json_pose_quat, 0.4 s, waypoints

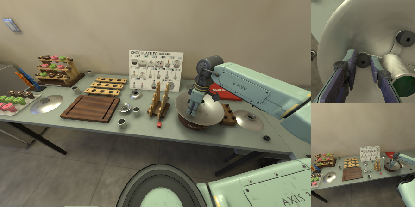R 630 -144 126, 1 0 -100, 88 -47 1, 26. Base. Camera 237 10 548, 70 9 -71, 12 -99 0
{"arm": {"position": [0.630, -0.144, 0.126], "rotation": [0.002, 0.856, 0.517, 0.003], "gripper": 0.026}, "base": [0.000, 0.000, 0.000]}

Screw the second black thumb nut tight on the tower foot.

{"arm": {"position": [0.630, -0.145, 0.130], "rotation": [0.000, 0.576, 0.818, 0.000], "gripper": 0.038}}
